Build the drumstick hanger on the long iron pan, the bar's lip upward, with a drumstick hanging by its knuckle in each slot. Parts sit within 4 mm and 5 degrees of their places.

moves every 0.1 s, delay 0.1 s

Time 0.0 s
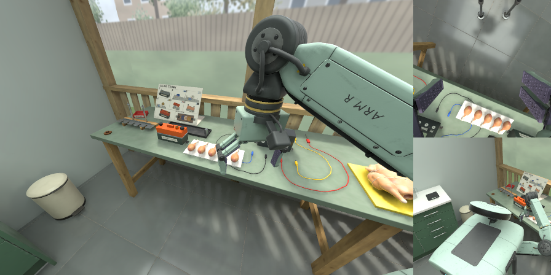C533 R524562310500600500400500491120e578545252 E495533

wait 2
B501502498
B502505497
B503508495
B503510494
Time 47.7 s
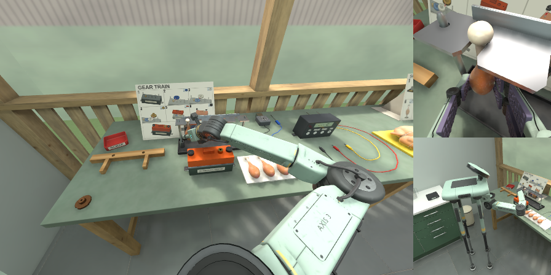C540 R478609383454562563582502557040e580576292 E518540

R500500500500500501507
R500500500500500500500
R500500500
R503497496498500499500
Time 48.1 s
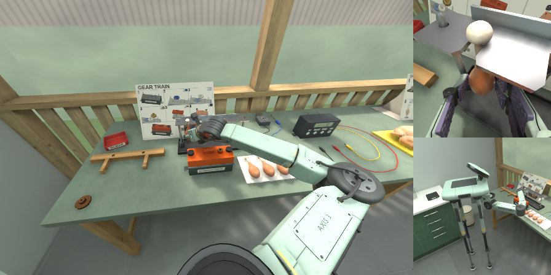C540 R478609382454562563582502557047e580577292 E518540

R509492489496500497500
R515485480493500495500
R521480472489500492500
R525479473488501492500
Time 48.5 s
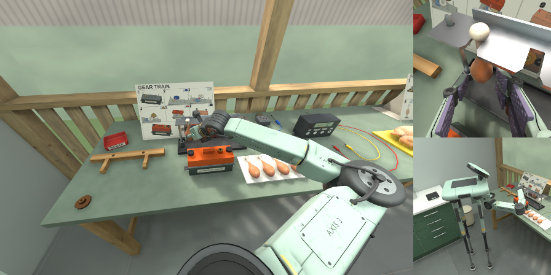C540 R483604376458569558582502557047e582571289 E518540

R527481481489502492500
R533486489488505492506
R543491493487507491500
R551495496486508490500
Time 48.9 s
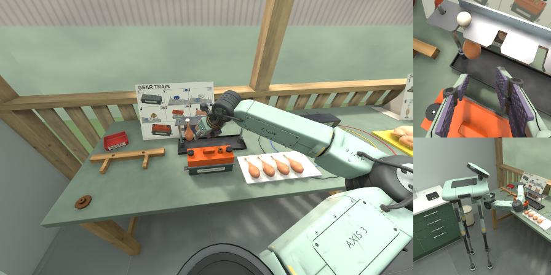C540 R496597368470583547585502552050e583559282 E518540

R556500498486508490500
R556504499486508491500
R557506499486508492500
R557506499487508492500
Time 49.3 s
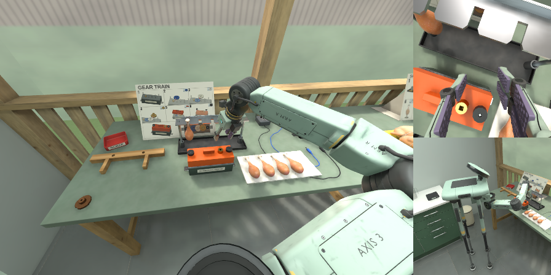C540 R520597367486594531591499542053e583552277 E518540

R558508499487508492500
R557508498487507493500
R556508497486507493500
R557509495486508493500
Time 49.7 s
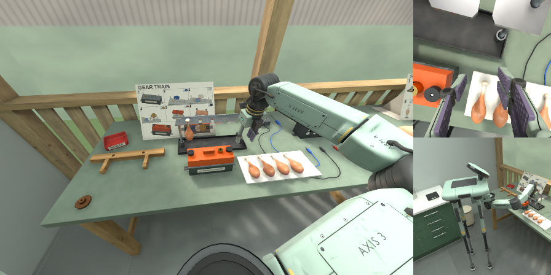C540 R545600366498599513595497532053e582550276 E518540

R555509494487508494500
R556509492486508494500
R556509489485507494500
R552509486486507495500
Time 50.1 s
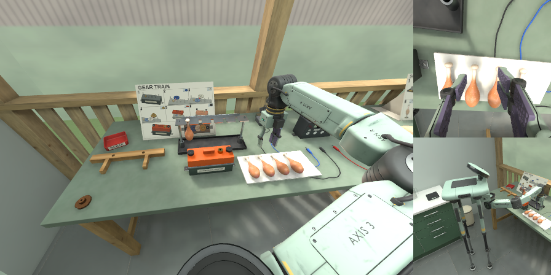C540 R572605362507599488598495520053e580550280 E518540

R551509480485508495500
R544508477486507495500
R536507476487506495500
R527506479489505497500
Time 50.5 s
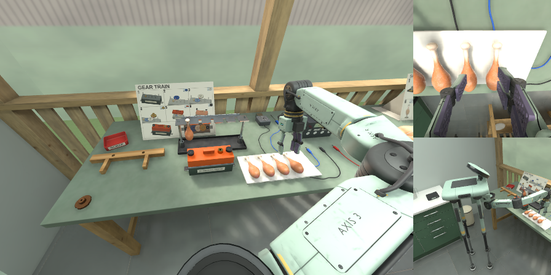C540 R589608354510595469599493512053e580551282 E518540

R519504485492504498500
R511502491496502498500
R504501496498501499500
hold
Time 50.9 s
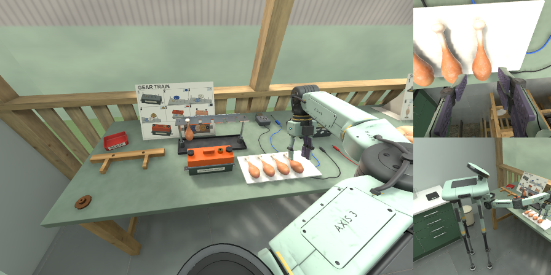C540 R597609348510591460599492507053e580552283 E518540

hold
hold
R500506500496498499500
R500512499490497499500e492505517
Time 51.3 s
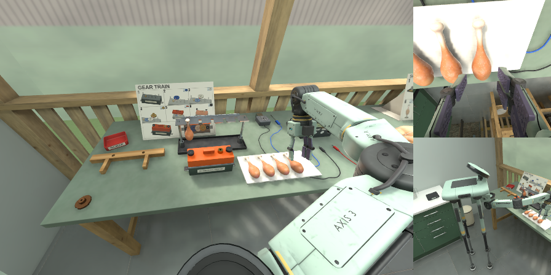C540 R597610348511590457599491508053e580553284 E518540

R500517498486498498500e487506525
R501518497484498498500e484507528
R502518495483499498500e480505531
R502516495484500498500e477502531
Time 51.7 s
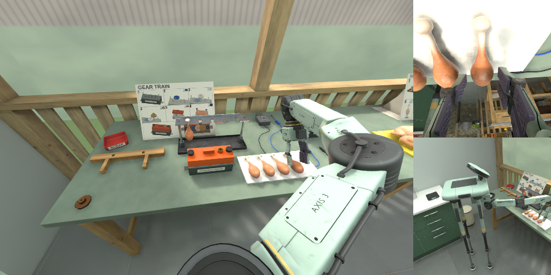C540 R597618346514577438599492513053e573556296 E518540

R501512496488501498500e479501524
R501507497492501498500e485502518
R501503498496500499500e492501509
hold
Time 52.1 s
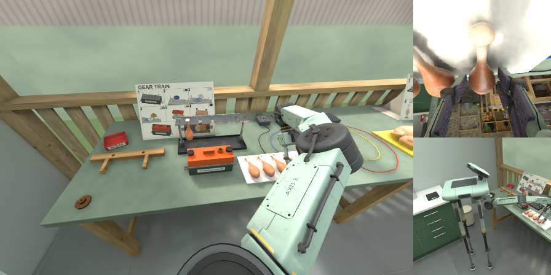C540 R598621345515568428599492513053e567556304 E518540

hold
R500500501500500500477
hold
hold
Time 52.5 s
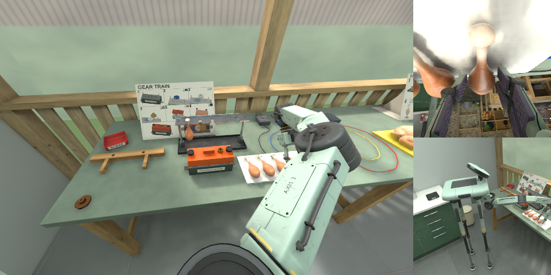C540 R598621345515568428599492513049e566556305 E518540

hold
hold
hold
R500499500501500500500
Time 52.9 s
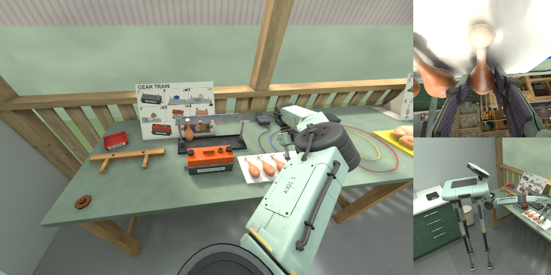C540 R598621345515568428599492513040e566556305 E518540

R500492500505500500500
R499483501510499501500
R494474504514499502500
R488468509516499503500e507471474
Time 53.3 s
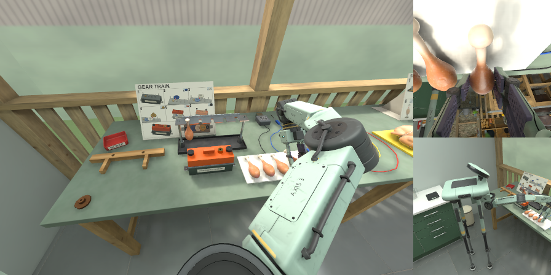C540 R597616345515575435599491513040e567551301 E518540

R480465514517500503500e506475475
R474464518518500504500e503476476
R466467519519500504500e506483476
R462472517518500504500e512495474
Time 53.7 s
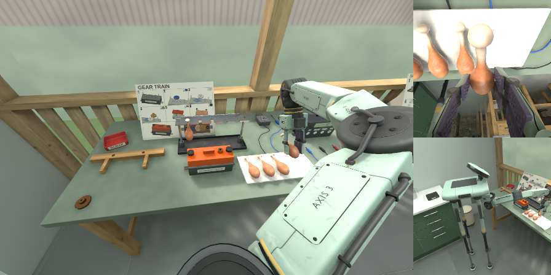C540 R585600353512591461599492512040e570538287 E518540

R458477515518500504500e516503476
R454481513519500504500e517509479
R451486511519500504500e517513481
R450490510518499504500e515515486
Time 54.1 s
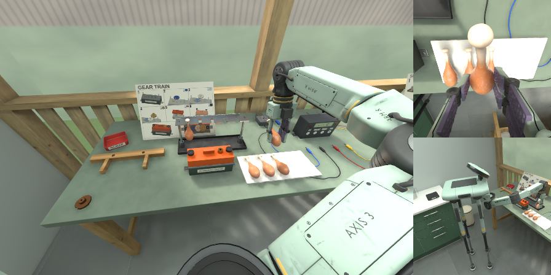C540 R568592358508599486599493510039e575539279 E518540

R448494509518499504500e514520491
R447497508518500504500e512518492
R447500507518500504500e510519496
R446502507519499504500e509522500
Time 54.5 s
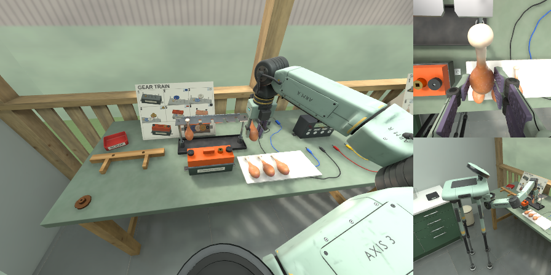C540 R542589363503598517599495510039e582547274 E518540

R448504507519499504500e507518501
R449506506518499504500
R449508505518499504500
R450509506519499504500
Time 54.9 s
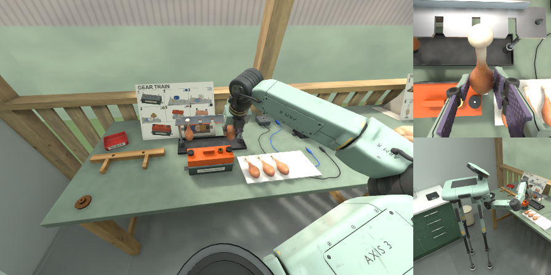C540 R522591365499591541599497510039e583552275 E518540

R452511507519499504500
R455511507519500504500
R461511507518500503500
R467510507516499503500
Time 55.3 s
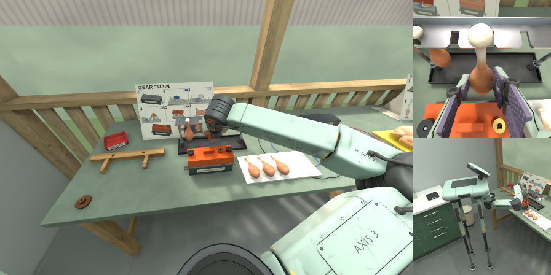C540 R500596368495574567600499509039e581554281 E518540

R477508505512499502500
R485506504508499501500
R492503502504499501500
hold
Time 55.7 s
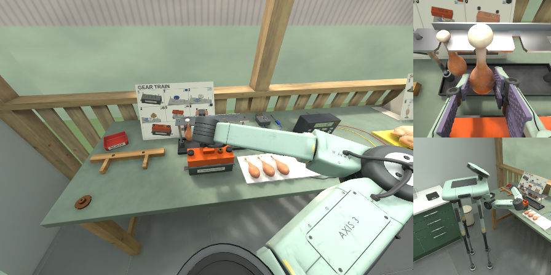C540 R493598370492564576599500511039e580557286 E518540

hold
hold
R499506507500500501500
R498513515
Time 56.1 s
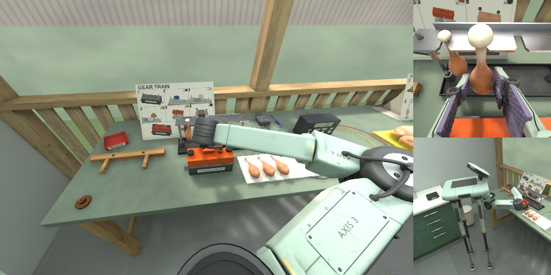C540 R493598370492564576599500511039e580557286 E518540

R498514519500500501500
R498513520500500501500
R498512520
R499511519
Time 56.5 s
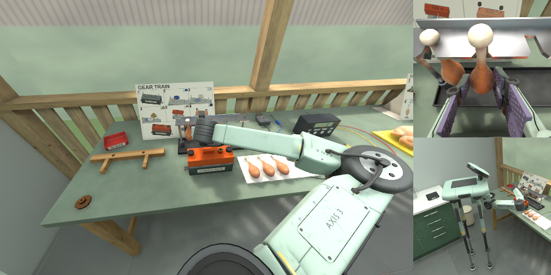C540 R492604379490564576599502511039e579561291 E518540

R499510512
R499509506
hold
R500501500
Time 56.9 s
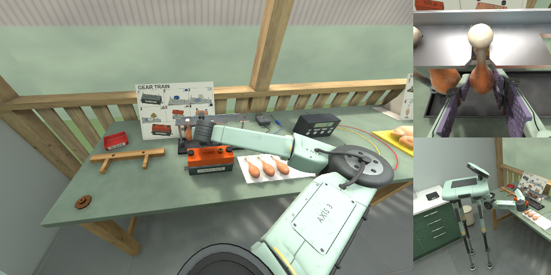C540 R491609384490564576599502511039e577565294 E518540

hold
hold
R500501500500500500510
R500501500500500500508
hold
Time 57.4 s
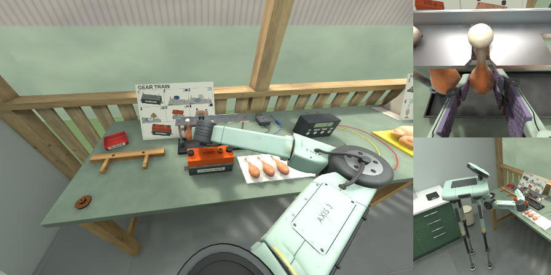C540 R492609384491564576599502511044e577565294 E518540

hold
R501496496498500500500
R502490490494500499500
R503483482491500499500
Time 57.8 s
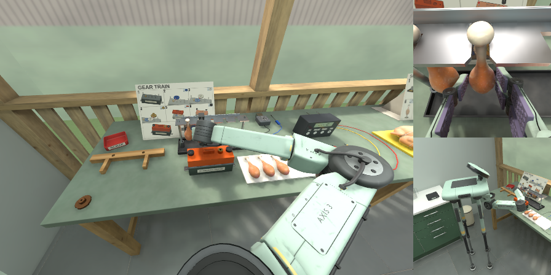C540 R492608383490565575599502511047e577565294 E518540

R504478476488500499500
R506479477487500498500
R509485483488500498500
R518492490488500498505
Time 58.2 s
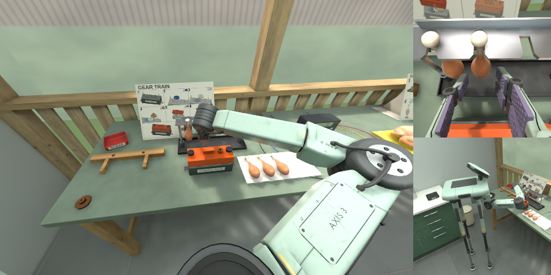C540 R494599373492578563599501510047e577554289 E518540

R529495494486500498500
R538498494484500497500
R546500493483501496500
R550503493483501496500
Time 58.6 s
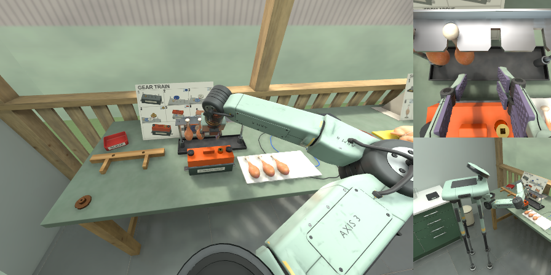C540 R505597370495588547599500510052e579553285 E518540

R553506492482500496500
R553507491483500497500
R552508491484501496500
R553509490483501496500
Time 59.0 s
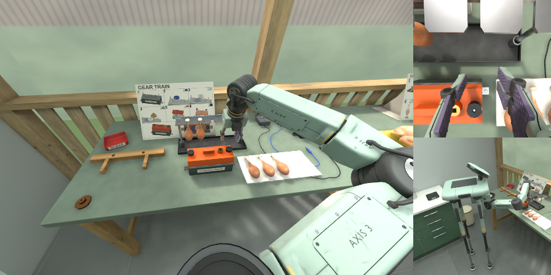C540 R531600366500598520599498510052e582553280 E518540

R551508490483500496500
R552509488483500496500
R550510486484500495500
R551510484483501495500
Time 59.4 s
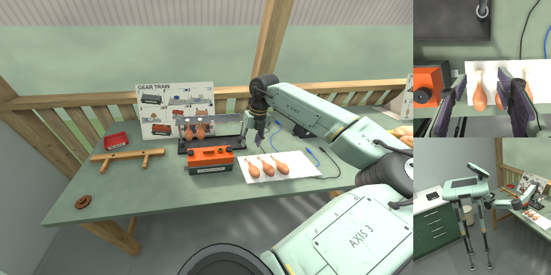C540 R550603361504600498599496510052e582553280 E518540

R548509482483501495500
R543509481483500495500
R534508481486500496500e495492504
R525506484489500496500e495490502
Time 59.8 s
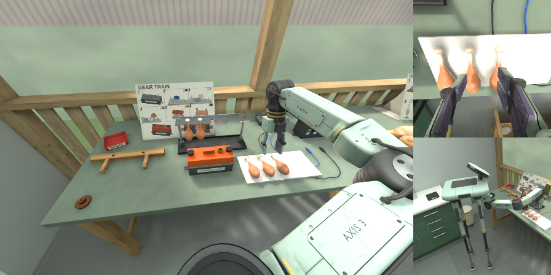C540 R571607354509596473599494511052e581554281 E518540

R517503488492500497500
R510502493495500498500
R504502497498500499500
hold
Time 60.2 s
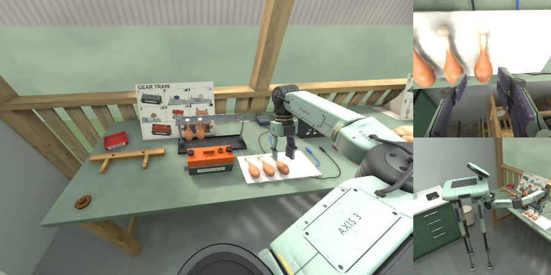C540 R579609348512591461599492512052e580551282 E518540

hold
hold
R501506498495500499500
R502512495490500499500e493502515
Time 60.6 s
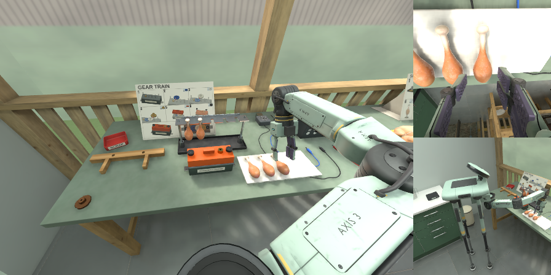C540 R579609348513591460599491512052e580552282 E518540

R503517494486500498500e488500521
R503518493484501498500e485501526
R502518493484501498500e482500528
R502516494485501497500e479497528
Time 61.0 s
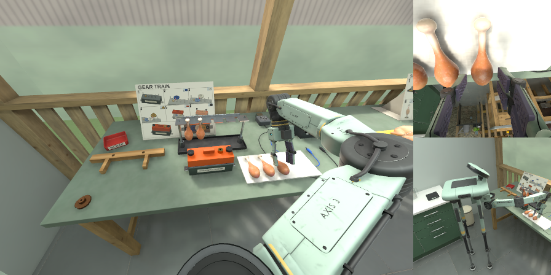C540 R581616345514581443599492513052e576553291 E518540

R502511496488501498500e481498523
R502507497492501499500e486499517
R501503499496500499500e492499508
R500501500
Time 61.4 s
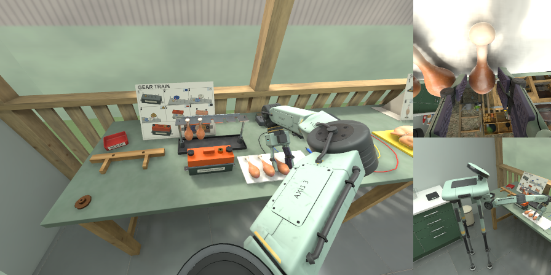C540 R581621343515568429599492513052e568552301 E518540

hold
R500500500500500500477
hold
hold
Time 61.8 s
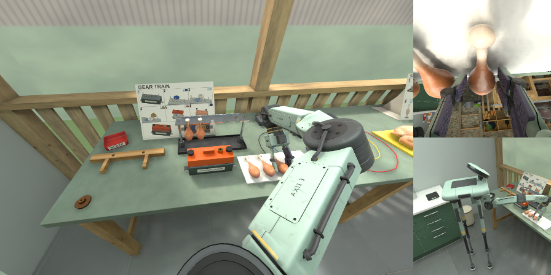C540 R581621343515568428599492513051e567552301 E518540

hold
hold
hold
R500499500501500500500
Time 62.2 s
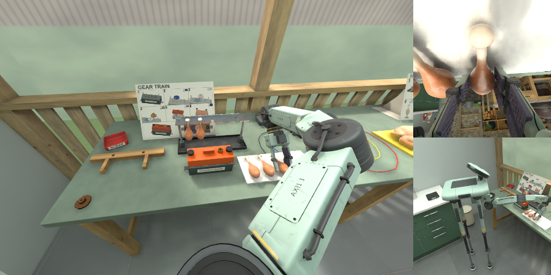C540 R581621343515567428599492513040e567552302 E518540

R500492500505500500500
R499484501509499501500
R496477505514499502500
R492475510516499503500
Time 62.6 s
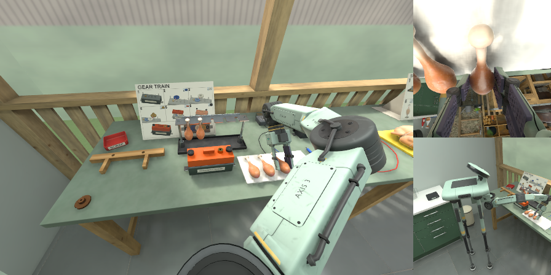C540 R581618343516573433599491513040e568548298 E518540

R486475515518500503500
R480477519518500504500e507487479
R476479519518499504500e513499480
R474482518518500504500e515505480
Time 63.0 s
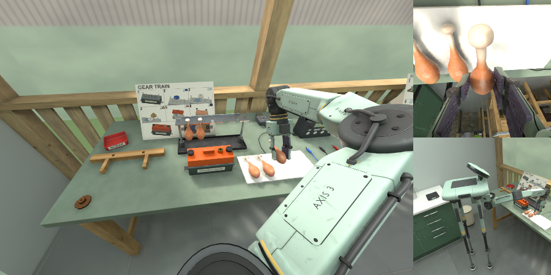C540 R574607351512590457599492512040e571539286 E518540

R471483516518500504500e515508482
R469485514518500503500e516512483
R467488513518500503500e517517484
R466490512519499504500e515516486
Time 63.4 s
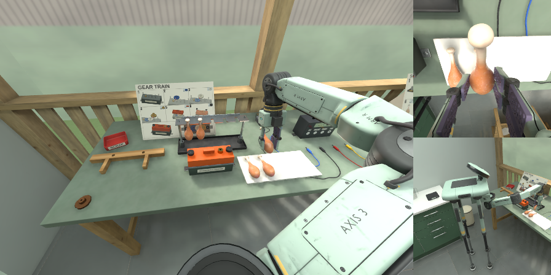C540 R563600357509598481599493511040e576541280 E518540

R465492511518499504500e514518488
R463493510518500504500e512518490
R463495509518500504500
R462496508519499504500
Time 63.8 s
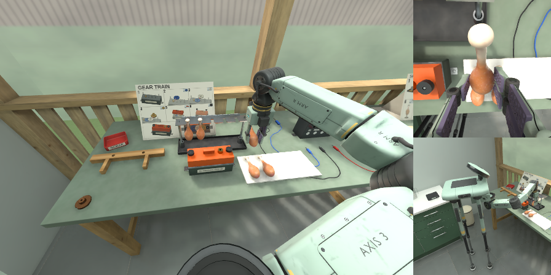C540 R547596362504600509599495510040e582549275 E518540

R464497507518499503500
R464499508518499503500
R465500508518499504500
R464501507519499504500
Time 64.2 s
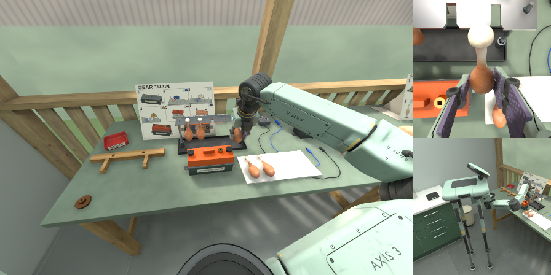C540 R529595366499592539599497510040e585551271 E518540

R467503507519500503500
R468504507519500503500
R472505508518499503500
R477506508516499503500
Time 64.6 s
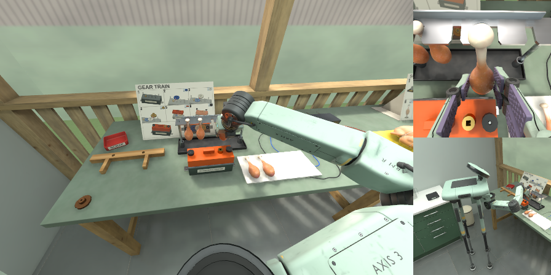C540 R516596369496579561600498509040e585553270 E518540

R482506507513499503500
R488504504509499502500
R494502502
R499501501501500500500
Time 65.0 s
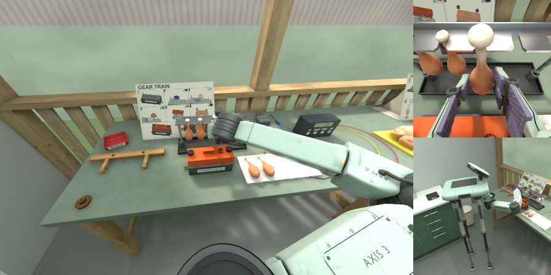C540 R507598372492565576599500511040e586559273 E518540

hold
hold
R499507507
R498513514500500501500
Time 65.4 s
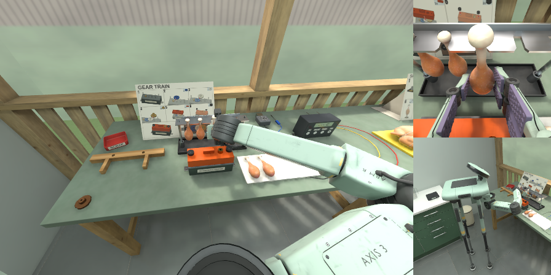C540 R507599373492564576599500511040e586560274 E518540

R498514518
R498513520
R498511520
R498511518
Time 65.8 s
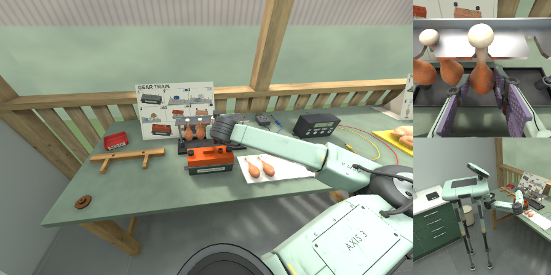C540 R506604381491564576599501511040e585563279 E518540

R499510512
R499509505
R500505502
hold
